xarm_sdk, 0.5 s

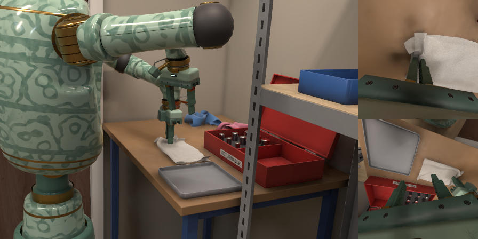R 355 -157 196, 18 10 -98, -50 87 0, 60. L 425 92 15, 0 0 -100, -1 -100 0, 6. Base. Camera -108 -1176 449, 40 88 -25, 92 -40 5
right.set_servo_cartesian([354.9, -157.2, 195.9, -179.9, 11.9, -149.9])
right.set_gripper_position(463)
left.set_servo_cartesian([425.1, 92.2, 14.8, -180.0, 0.1, -0.4])
left.set_gripper_position(46)
base.move(0.0, 0.0, 0.0)

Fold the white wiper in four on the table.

right.set_servo_cartesian([355.1, -157.1, 195.8, -179.9, 11.9, -149.9])
left.set_servo_cartesian([424.5, 93.2, 11.3, -180.1, 0.0, -0.1])
left.set_gripper_position(0)
base.move(0.0, 0.2, 0.0)
